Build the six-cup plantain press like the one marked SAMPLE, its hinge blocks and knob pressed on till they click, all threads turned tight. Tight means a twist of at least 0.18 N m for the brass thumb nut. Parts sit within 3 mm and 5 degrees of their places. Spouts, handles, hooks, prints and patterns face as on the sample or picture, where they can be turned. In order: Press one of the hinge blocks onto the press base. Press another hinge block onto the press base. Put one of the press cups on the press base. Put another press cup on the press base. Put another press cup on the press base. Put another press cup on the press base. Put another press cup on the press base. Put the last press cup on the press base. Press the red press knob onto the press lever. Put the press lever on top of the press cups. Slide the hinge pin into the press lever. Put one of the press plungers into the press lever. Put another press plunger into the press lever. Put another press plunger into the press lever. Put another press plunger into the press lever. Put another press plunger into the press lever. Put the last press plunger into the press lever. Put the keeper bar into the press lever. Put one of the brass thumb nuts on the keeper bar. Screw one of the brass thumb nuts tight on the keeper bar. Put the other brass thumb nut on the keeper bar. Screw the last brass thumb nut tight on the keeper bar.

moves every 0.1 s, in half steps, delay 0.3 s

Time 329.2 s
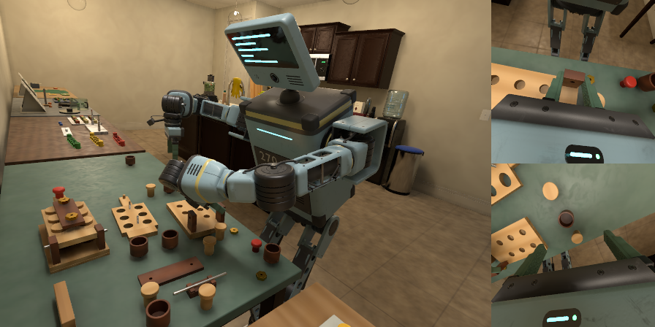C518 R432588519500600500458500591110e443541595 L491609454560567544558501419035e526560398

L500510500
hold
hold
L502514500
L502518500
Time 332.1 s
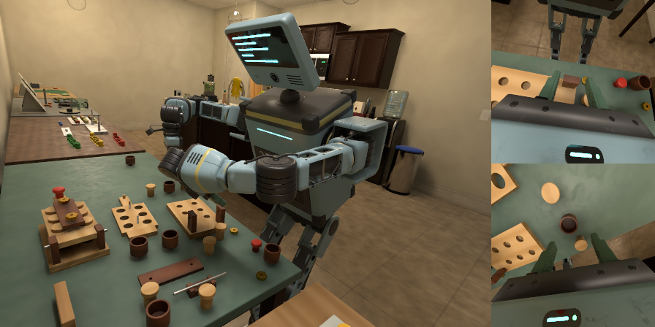C518 R431600515500600500460500591064e441543593 L489599453559569542558500419055e526554397

R498518498500500500500 L425524435479502530500
L423522435479502530500
R500500500 L423522437481500530500
L423522435481500530500
L423520435479502530500
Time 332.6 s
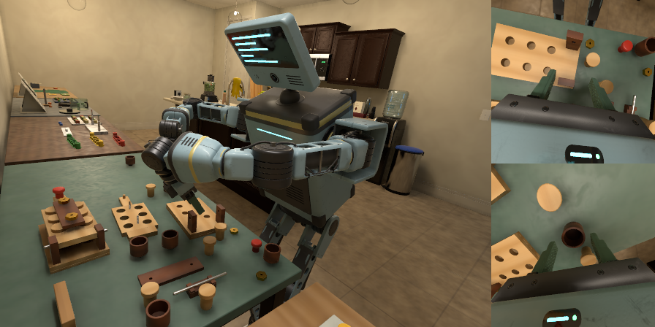C518 R431612513499600499461500592064e439545589 L473601438543585531557501418064e523548401

L423520435479502530500
L425520437481502530500
L431520442481502528500
L448522457486500521500
L466524475493500513500
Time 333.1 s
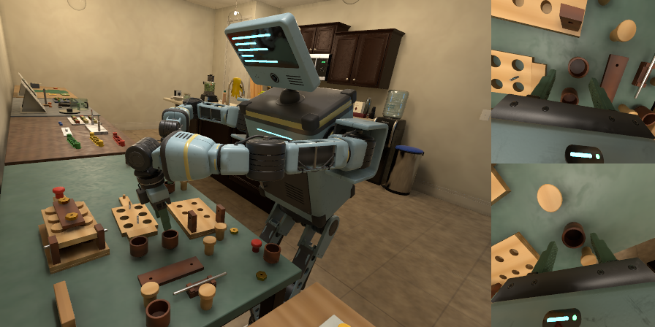C518 R430612513499600499461500592064e438545589 L451606418515598512556501417064e519546407

L485516489495500506500
L496506498
hold
hold
R500518500
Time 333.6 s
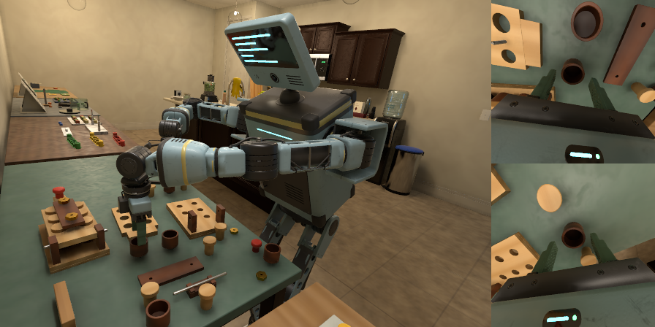C518 R430612513499600499461500592064e439545589 L439611408500600501556501417064e516549413

R500536502
R500540502
R500532500
R500518500
R502506500
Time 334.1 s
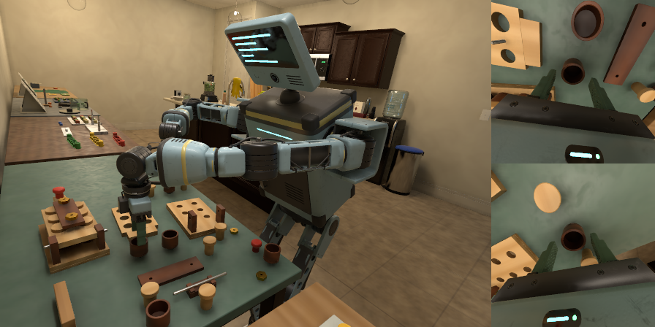C518 R431615513500600500461500592064e438546589 L439612408499600501556501417064e516549413

hold
R500500500500500500460
R500500500500500500460
R500500500500500500460
R500500500500500500490
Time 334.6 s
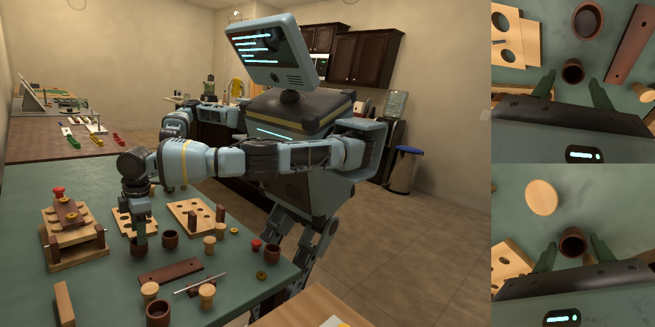C518 R431621513500600499461500592064e438547588 L439612408499600501556501417064e516549413

R500500500500500500490
R500500500500500500490
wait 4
R502480496
R505462488
R517460469
R529470446502502500500
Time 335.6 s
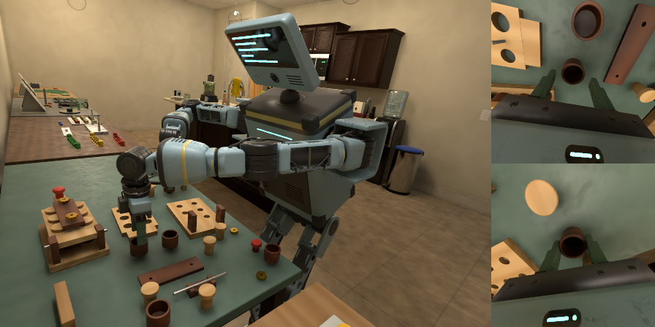C518 R431621513499600499461500592046e438547588 L439612408499600501556501417064e516549413

R537482427500504500500e463484424
R544492418500504500500
R546494416500504500500
R546496416500504500500
R541498419498504500500
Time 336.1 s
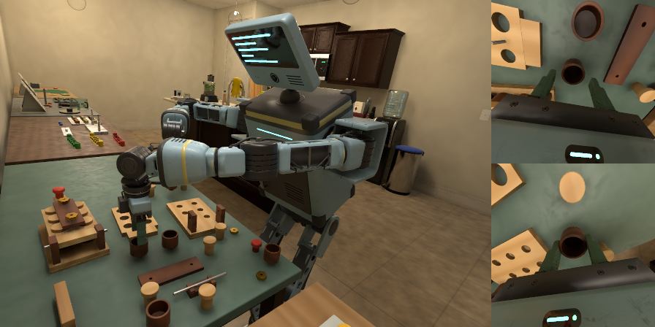C518 R437612502499600500463500593046e433544578 L439612408500600501556501417064e516549413

R538500429
R527508450500502500500
R514518473e497502462
R505514488
R500504496498500500500
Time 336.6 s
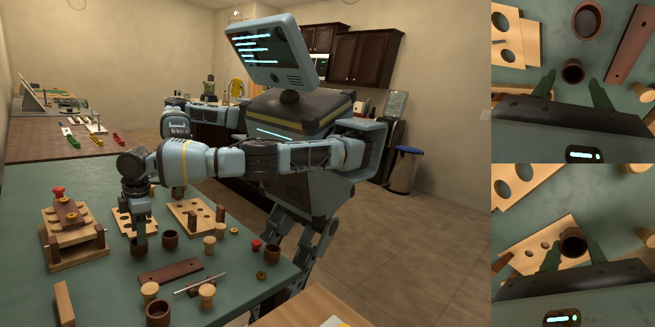C518 R449611480499600499466500594046e426543553 L439612408500600501556501417064e516549413

hold
hold
R500500500
R502504502
R502508502
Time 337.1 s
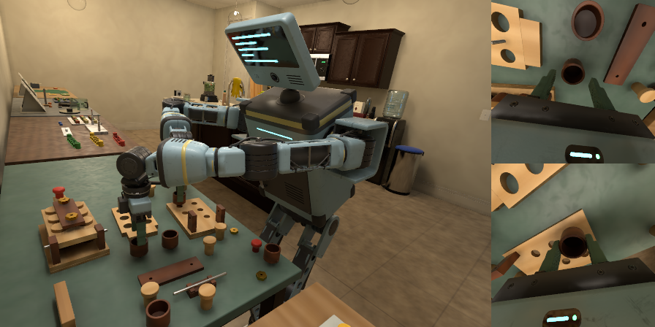C518 R451614476500600499467500594046e425544548 L439612408500600501556501417064e516549413

R500510500
R500510500
R500512500
R500512500
R500510500
R500508500
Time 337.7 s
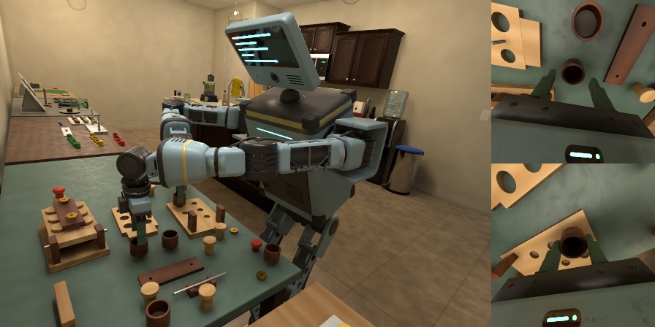C518 R451616476500600499466500594046e425545548 L439612408499600501556501417064e516549413

hold
R500502500
hold
hold
R500500500500500500510
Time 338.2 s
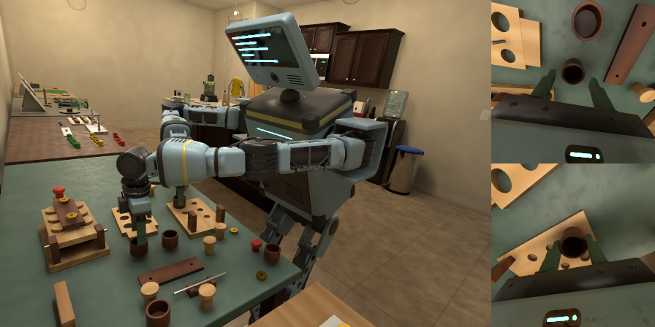C518 R451618476500600499466500594046e425546548 L439612408499600501556501417064e516549413

R500500500500500500509
hold
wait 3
R486498519500504500500 L508488505500498500500
R471496538500508500500 L519478512500494500500
R461496549500510500500 L538484523500490500500
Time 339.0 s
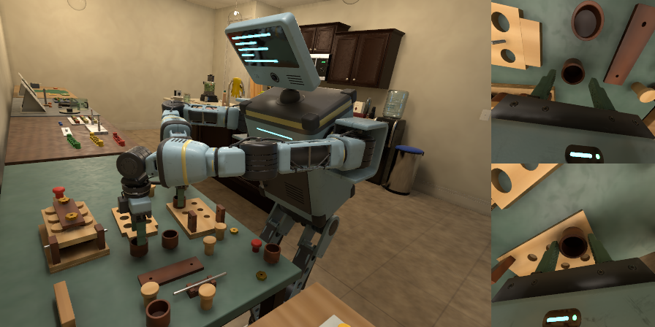C518 R451618476500600499466500594055e425546548 L439612408499600501556501417064e516549413

R457498552502512500500 L553500535500486500500e540478433
R452500560504512500500 L561508538500484500500e540480439
R453498558502512500500 L561510538502484500500e535486451
R455496556500512500500 L547508530502488500500
R455496554500512500500 L532510519500492498500
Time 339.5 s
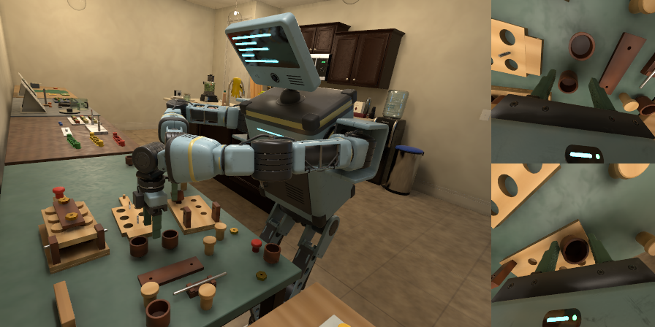C518 R442617486500600499474501597055e427546560 L448609414499600500563501422064e522545402

R453496554502512500500 L515508509500496498500
R453494554502512500500 L504504502
R453494554500512500500e524492550
R455494554500512500500
R455494554500512500500
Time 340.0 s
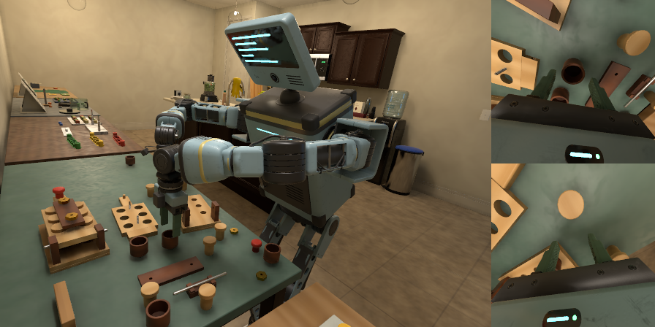C518 R429616502500600500486500599055e432546577 L457611420499600500569501428064e528543394

R453496554500512500500 L500500502
R453496554500512500500
R455494554502512500500
R455494554502512502500
R455496554500512502500
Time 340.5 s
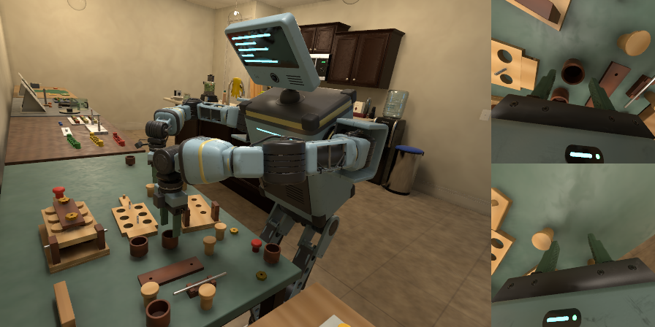C518 R416615517500600499497501600055e438545589 L457611420499600501569501428064e528543394

R455496556500512500500
R453494554500512500500
R453494554500512500500
R455496554500512500500
R455496554502512500500
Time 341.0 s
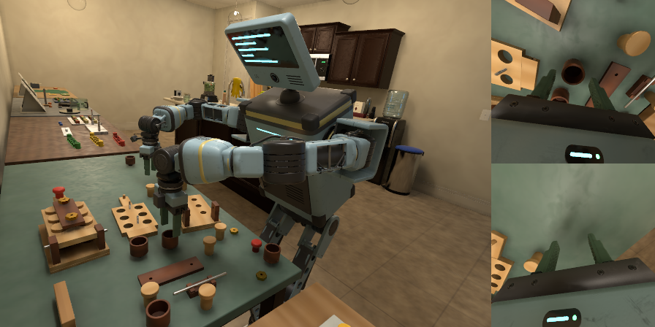C518 R403613532500600500509500600055e444546597 L457611420499600501569501428064e528543394

R453494554502512500500
R453494554500512500500
R453496554500512502500
R455496554500512502500
R455494554500512500500
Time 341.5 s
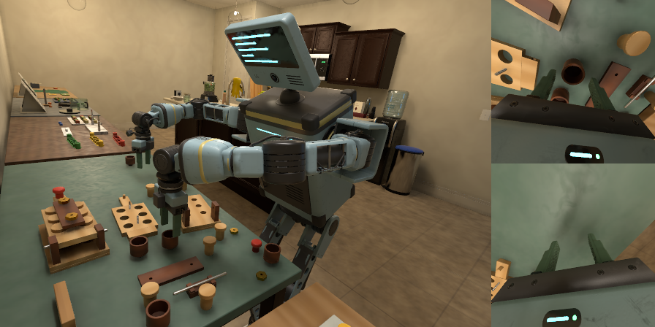C518 R390612547500600500520500598055e446546599 L457611420499600501569501428064e528543394

R453494556502512500500
R453494554502510500500
R453496554500510500500
R453496554500512502500
R453494554502512502500e480492478
